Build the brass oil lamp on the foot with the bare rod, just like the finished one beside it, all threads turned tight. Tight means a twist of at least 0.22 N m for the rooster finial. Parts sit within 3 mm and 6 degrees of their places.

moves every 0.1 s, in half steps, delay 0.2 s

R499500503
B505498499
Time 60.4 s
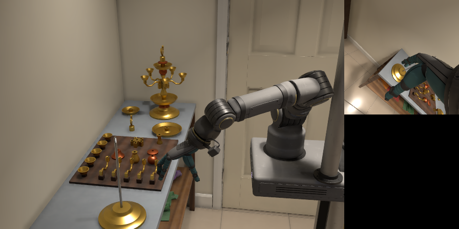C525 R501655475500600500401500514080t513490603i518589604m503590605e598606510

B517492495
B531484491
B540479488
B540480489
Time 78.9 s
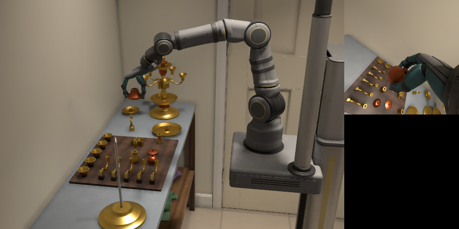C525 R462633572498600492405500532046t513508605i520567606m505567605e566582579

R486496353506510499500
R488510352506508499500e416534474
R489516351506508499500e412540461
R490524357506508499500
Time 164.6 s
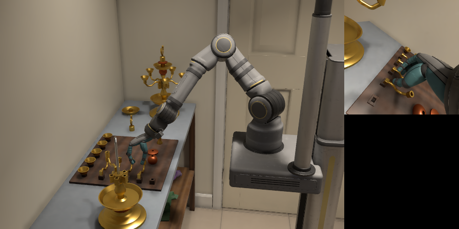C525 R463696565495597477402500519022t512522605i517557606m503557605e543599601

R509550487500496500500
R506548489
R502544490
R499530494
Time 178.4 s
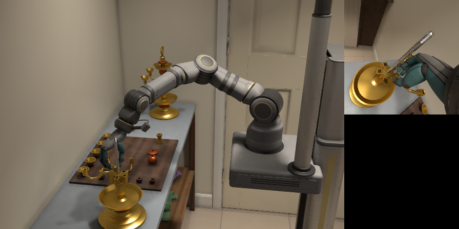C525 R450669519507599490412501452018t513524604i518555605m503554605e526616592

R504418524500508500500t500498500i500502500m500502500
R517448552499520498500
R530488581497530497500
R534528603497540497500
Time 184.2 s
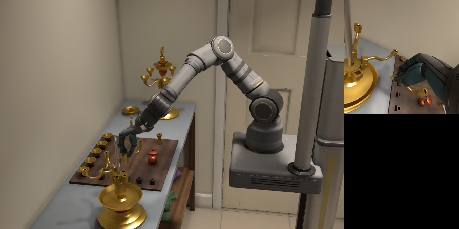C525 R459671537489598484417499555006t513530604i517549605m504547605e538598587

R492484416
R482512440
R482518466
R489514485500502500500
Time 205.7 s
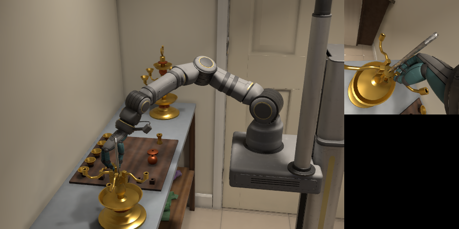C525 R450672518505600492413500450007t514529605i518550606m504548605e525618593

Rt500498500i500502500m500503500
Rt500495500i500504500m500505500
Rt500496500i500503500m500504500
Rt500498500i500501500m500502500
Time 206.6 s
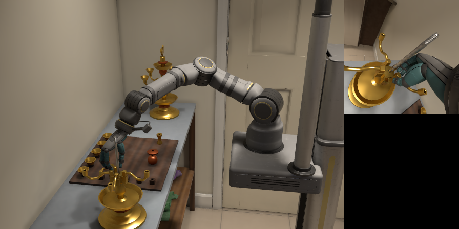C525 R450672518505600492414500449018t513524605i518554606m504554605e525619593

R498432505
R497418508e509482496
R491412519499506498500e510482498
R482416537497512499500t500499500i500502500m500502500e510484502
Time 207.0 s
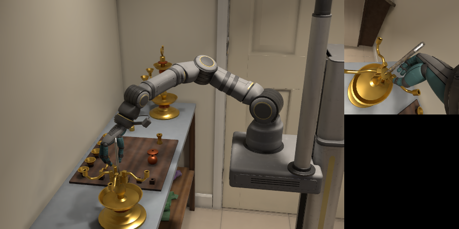C525 R450664519505600492414500449018t513524605i517554606m504554605e526617593

R463446569495524498500t500498500e511490515
R449482600495534498500m500502500e512498527
R441518621492542497500e510508537
R440544628490544498500e509516544
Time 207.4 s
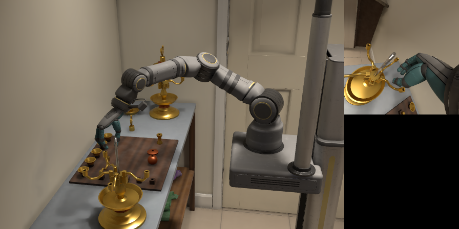C525 R446654527505599489410500457021t513522605i517556606m504556605e527615594

R443562631490544498500e509520544
R448572627490544498500e508524542
R452584623490544498500e506528537
R455592619491544500500e502532534
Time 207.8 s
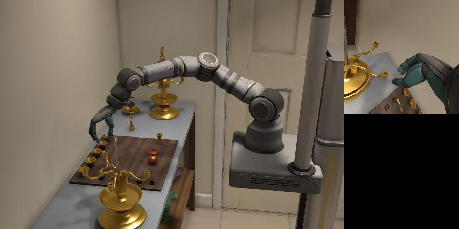C525 R437662546503599483402500480022t513522605i517556606m504556605e528618601

R459600613493544499500
R464606604494542501500
R469612587496538500500
R475612566496532500500
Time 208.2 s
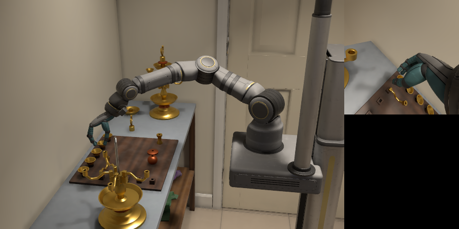C525 R430675562500598479400500500022t513522605i517556606m504556605e529621605

R482600539498522501500
R490580518e488534497
R496550502
R500524500500502500500
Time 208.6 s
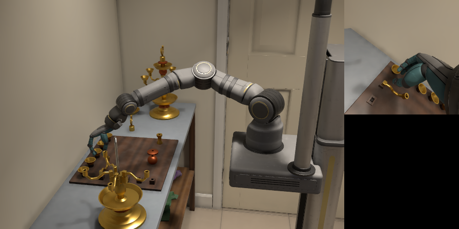C525 R426693572496597477401500517022t513522605i517556606m504556605e526628605

R499508498
hold
hold
hold
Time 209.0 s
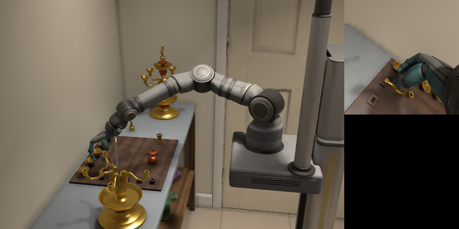C525 R426696572496597477402500518022t513522605i517556606m504556605e526630605

hold
R501498502
R503500501
R505514498
R509528491
R510542489
R511550486
R508548488
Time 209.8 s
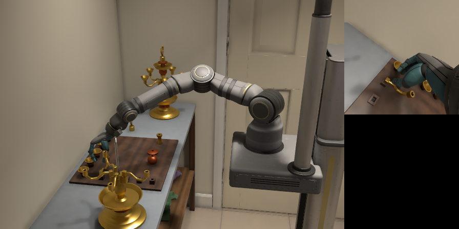C525 R426698571496597477402500518022t513522605i517556606m504556605e526630605

R504544489
R501530493
hold
hold
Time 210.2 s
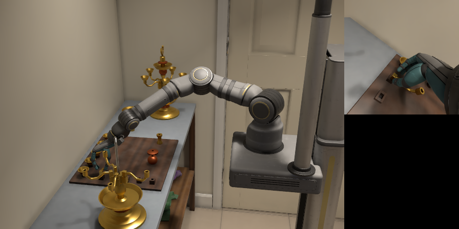C525 R428706569496597477402500518022t513522605i517556606m504556605e524633604

Rt500505500i500496500m500497500
Rt500507500i500494500m500495500
Rt500507500i500494500m500495500
Rt500507500i500494500m500495500
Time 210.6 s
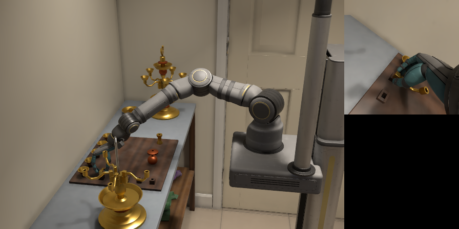C525 R428707568496597477402500518018t513524605i517554606m504555605e524633603

Rt500507500i500494500m500495500
Rt500501499i500499499m500495500
Rm500494500
Rt500510497i500492498m500498499
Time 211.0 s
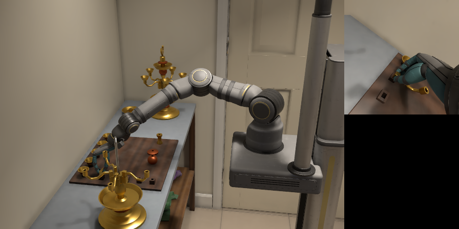C525 R428707569496597477402500518008t513529606i518550607m504549606e524633603

Rt501518495i500488497m500497498
Rt502525491i499484494m500495496
Rm500494496
Ri498484493m500493496
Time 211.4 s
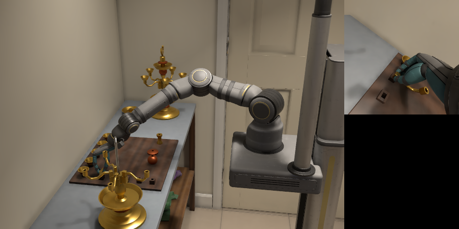C525 R428707569496597477402500518006t513530605i518549606m504548606e524633603

hold
hold
R503478501
R504458500
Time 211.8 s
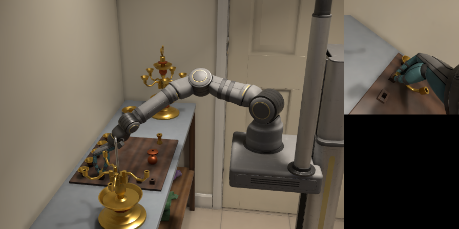C525 R428707568496597477402500518005t512530605i516549606m503548605e524633603

R510436493500502500500
R519424485500504500500e518450505
R536414468502508499500e524434500
R554406454504512498500e532416492
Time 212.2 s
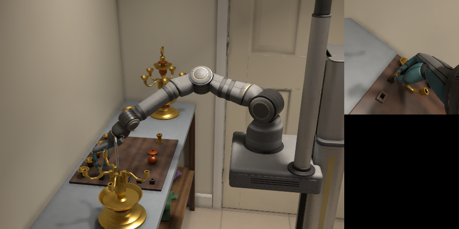C525 R428702568496597477402500518005t512530605i516549606m503548605e526628604

R568402436504518498500e537404479
R580402424504524498500e539400465
R584406414504528498500e538406452
R587410406504532498500e535416442
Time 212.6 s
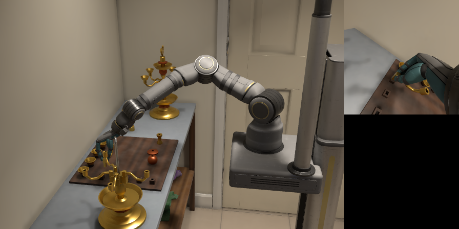C525 R436687561495598479403500525005t512530605i516549606m503548605e531614602

R586414399504536498500e530428436
R584416396504538498500
R581416393504540498500
R573420390503538497500
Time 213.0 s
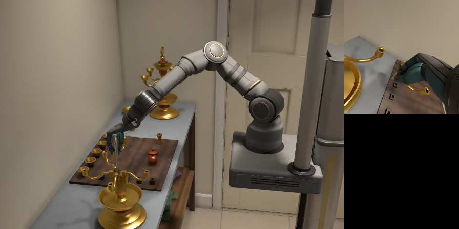C525 R447675549492598481408500539005t512530605i516549606m503548605e535604595

R554440387503534497500
R531468389503528497500
R505500410
R489518432502510499500
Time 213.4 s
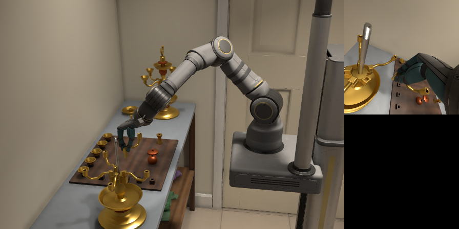C525 R459663532489598485418500557005t512530605i516549606m503548605e537598583

R485520463
hold
hold
hold
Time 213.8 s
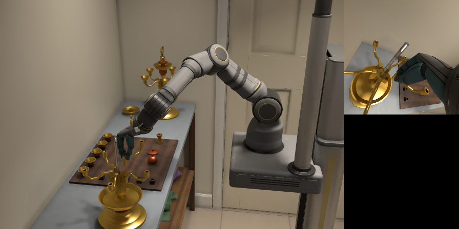C525 R459664519489599487423500564005t512530605i516549606m503548605e532603572

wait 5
R500500500
R497504497
R496506495
R496506495e491512500
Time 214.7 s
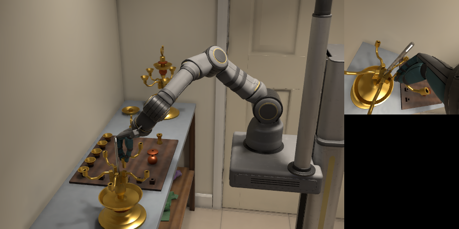C525 R458665518489599487423500563005t512530605i516549606m503548605e531603572

R497506497500498500500
R499504498
R500506500
R501506502
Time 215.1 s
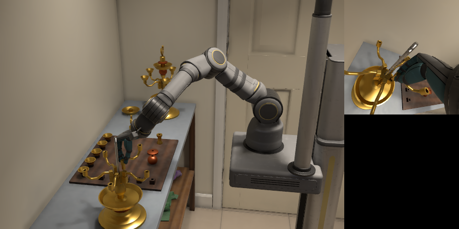C525 R458666518489599487423500563005t512530605i516549606m503548605e530605572

R501508502
R499510503
R499512503
R501514502
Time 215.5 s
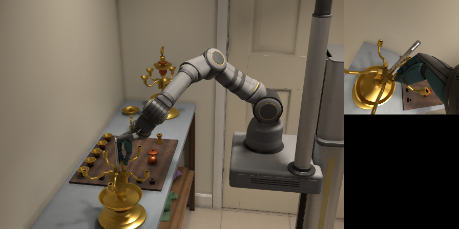C525 R458667517489599487422500563005t512530605i516549606m503548605e530605572

R501514502
R501514502
R501512502
R501512502
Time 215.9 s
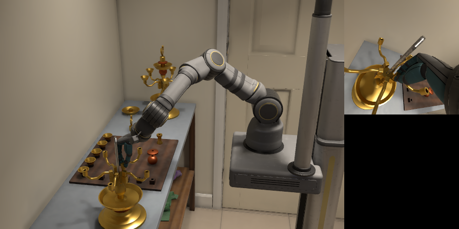C525 R458669517489599487422500563005t512530605i516549606m503548605e529606572

R501510502
hold
hold
hold
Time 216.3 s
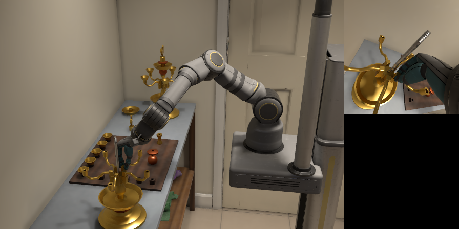C525 R458671517489599487422500563005t512530605i516549606m503548605e529606572

hold
hold
Rt501518494i501487495m500496498
Rt500506498i501496499m500499499
Rt500499500i500501500m500501500
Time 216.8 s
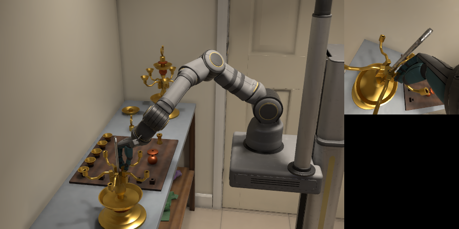C525 R458672517489599487422500563005t512530605i516549606m503548605e529607572

Rt500499500i499501500m500501500
Rt500499500i499502500m500502500
Rt500498500i499502500m500502500
Rt501494499i500505499m500505500
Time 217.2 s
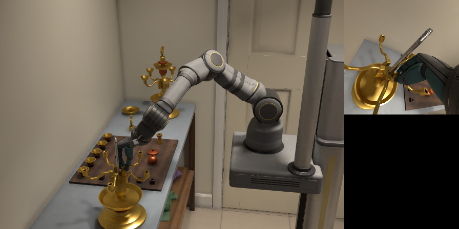C525 R458672518489599487422500563009t511528606i516551606m503550605e529607572

Rt501495499i501504499
Rt501497499i502501499m501502500
Rt501500500
Rt500501500i501499500
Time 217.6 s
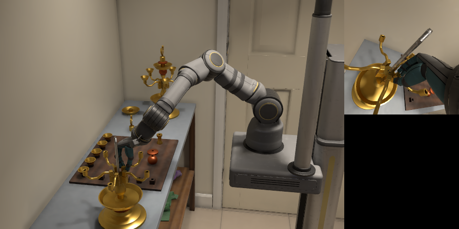C525 R458672517489599487422500563018t512524605i516555605m503554605e529607572

Rt500501500
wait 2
R502484504
R502466505
R506448508
R506436508
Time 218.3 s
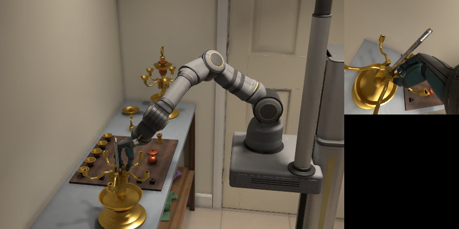C525 R458671518489599487422500563017t513524605i517554605m504554605e529606572

R506428508
R505422506e519478507
R503426507e516484506
R502440505
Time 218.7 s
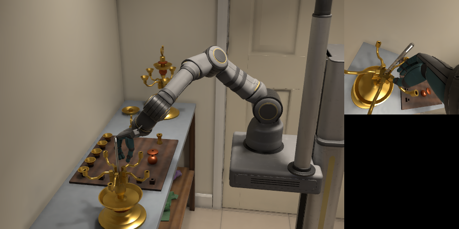C525 R459661519489599487422500563017t513524605i517554605m504554605e533602573

R501460506
hold
R501492502
hold
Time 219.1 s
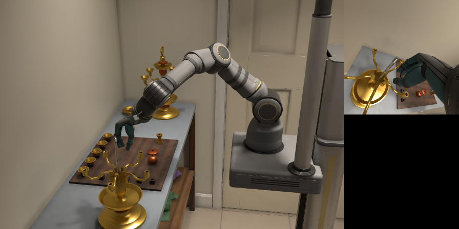C525 R459653519489599487422500563017t513524605i517554605m504554605e534600573

hold
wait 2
Rt500497501i501505502m500502501
Rt500486502i501516503m500511502
Rt500474501i502526501m501524502
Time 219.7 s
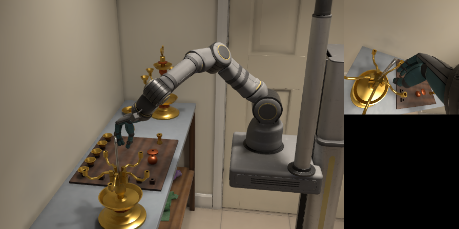C525 R459652519489599487422500563017t513524605i517555605m504554605e534600573

Rt500471498i502525498m501529500
Rt500478496i501519496m501524498
hold
hold
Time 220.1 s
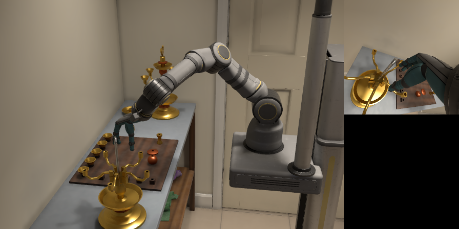C525 R459652519489599487422500563071t512497605i520582606m505580607e534600573

hold
R495504522501502502500t500507502i500497501m501498500
R488512545503504503500t500513502i500491501m501492500
R477522576506508504500t500516501i500489501m500489500
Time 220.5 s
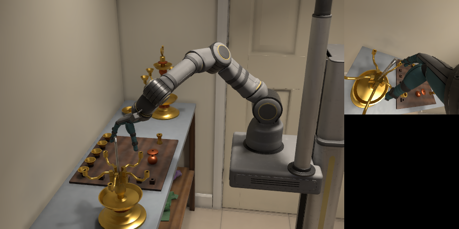C525 R459652519489599487422500563080t512489603i520589604m505589606e534600573

R471532601509510505500i500489500m500489500
R466538619511512506500t500509500i500490500m500489500e507496545
R463542631511514506500t500511500i500489500m500488500e504500547
R461542636513514505500t500513500i500489500m500488500e501504546
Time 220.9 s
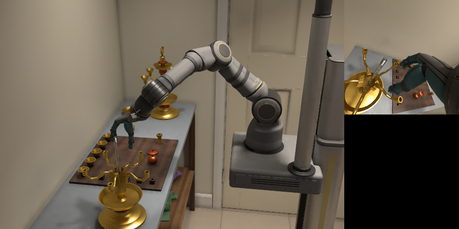C525 R456655528487599490424497565060t512505605i520577606m505578606e535599577

R461544636513514505500t500512500i500489500m500488500e501506541
R461544636513514505500t500510500i500488500m500487500e499510538
R461544636513514505500t500501500i500495500m500496500e496514535
R461544636513514505500t501506498i500496499m500496499e493518534
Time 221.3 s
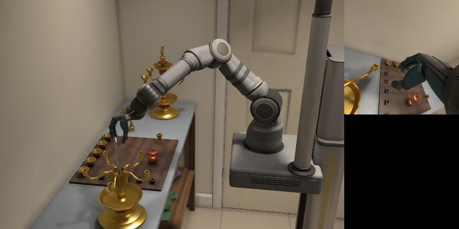C525 R449662551483599498430489571030t512519605i520562606m505562606e536600585

R461544636515514504500t500502500i500496500m500497500e488522532
R461544636513514505500t500502499i500498499m500498499e485526531
R459542637515514504500t501507498i500495499m500496498e483530530
R461544636513514505500t500501500i500499500m500499500e480536529
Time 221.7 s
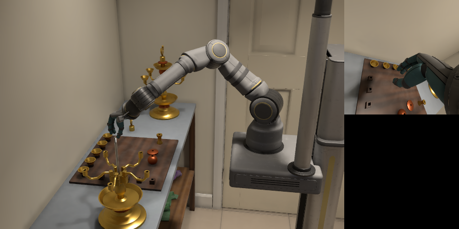C525 R443669572481598507436483575019t513524604i520555605m505556605e534603590

R461544636515514504500t500505499i500497500m500497500
R463544636513514505500t501510497i499495498m500495498
R464544637514514502500t500498500i500501500m500501500
R465544637514514502500t500502500i500499500m500499500
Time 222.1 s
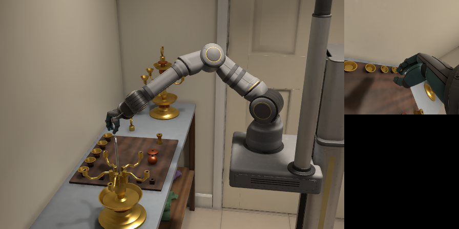C525 R438675591480597514441476577013t513527604i520553605m505554605e532607594

R465544637514514502500t499494503i501502502m500502502
R467544636515514504500t500501500i501500500m500499500e473568523
R468546633515514504500t500496501i500501500m500501501
R471558621512514503500i500501500
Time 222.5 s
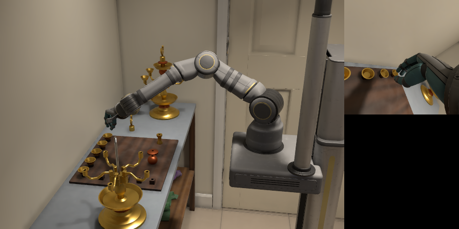C525 R431683615481595524448469580011t513529604i520552605m505552605e527618598

R476568601510512502500
R483570569
R490564540
R496544520
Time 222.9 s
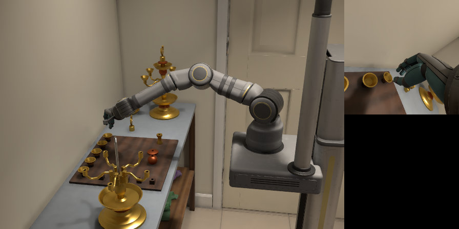C525 R427691632482593531454464581014t513526604i520552605m505553605e524628599

hold
hold
hold
R500500500
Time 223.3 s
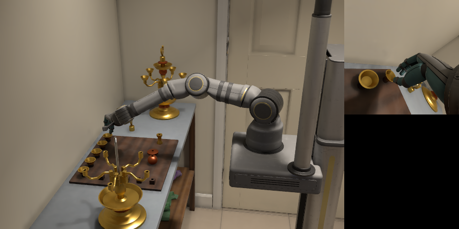C525 R426699637482593533455463581014t513526604i520553605m505553605e521636599

hold
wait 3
R500510500511500506500
R498520501524500513500
R496536502532500518500
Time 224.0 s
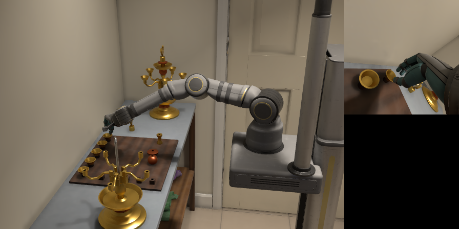C525 R426699637481592533456462581014t513526604i520553605m505553605e521636599

R495542502533500520500
R494546505524500515500
R493544510515500509500
R495532509
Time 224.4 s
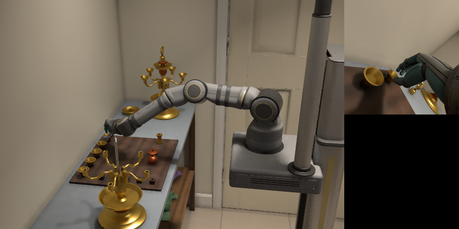C525 R425705638473584548460445574014t513526604i520553605m505553605e519642595

R496518506
hold
Rt500502500i500498500m500497500
Rt500505500i500495500m500495500
